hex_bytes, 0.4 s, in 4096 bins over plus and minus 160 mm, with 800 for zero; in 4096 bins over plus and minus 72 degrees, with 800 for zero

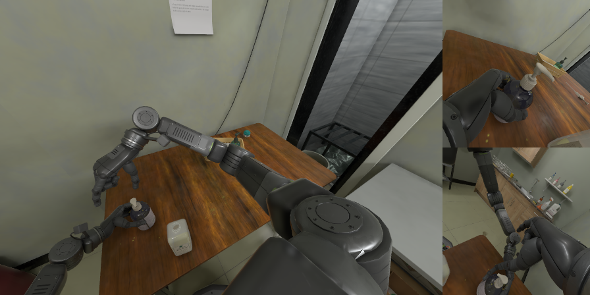R -286 366 242, -14 95 -28, -56 -31 -77, 55, tips 15 -1 124, 15 95 125, 7 44 74, -10 40 66, -21 39 60. L -313 598 301, 85 42 31, 34 0 -94, 62, tips 15 -8 124, 21 -84 126, 4 -86 126, -13 -87 122, -28 -81 109. Base. Head -42 38. Camera 673, 1 63 78, 100 -2 0

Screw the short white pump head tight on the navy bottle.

61962BACD9418066C26D080080080080080080080080080080080080080080080080080080080080080081B800800800800800800800800800800800800800800800800800800800800
